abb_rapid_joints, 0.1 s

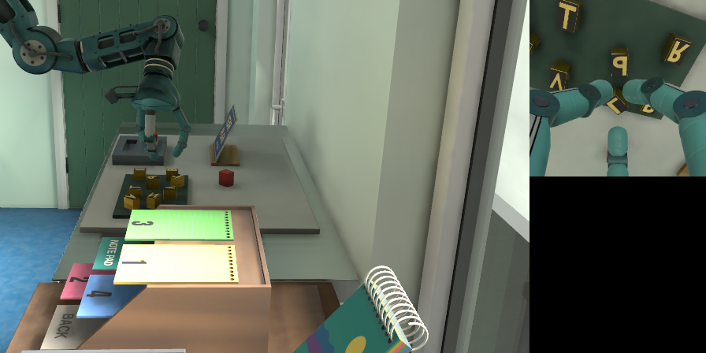R joints -21 27 79 -42 -109 -93, 511 87 102, 0 -1 -100, -18 98 -1, 29, tips 0 -14 153, 12 7 153, -35 20 152. Torso joints 845. Camera 1122 -1120 517, -28 90 -33, 95 31 5
MoveAbsJ [-20.7,27.0,79.4,-42.4,-109.1,-93.5], vmax, fine, tool0;
g_MoveTo 29.2;
Set_thumb [0.0,-13.9,152.7];
Set_index [12.1,7.0,152.6];
Set_middle [-35.4,20.4,152.4];
Set_torso [845.0];

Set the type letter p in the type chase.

MoveAbsJ [-21.0,26.7,78.7,-42.1,-108.5,-92.4], vmax, fine, tool0;
g_MoveTo 29.7;
Set_thumb [0.0,-13.7,151.9];
Set_index [12.3,6.6,152.8];
Set_middle [-35.2,21.1,152.3];
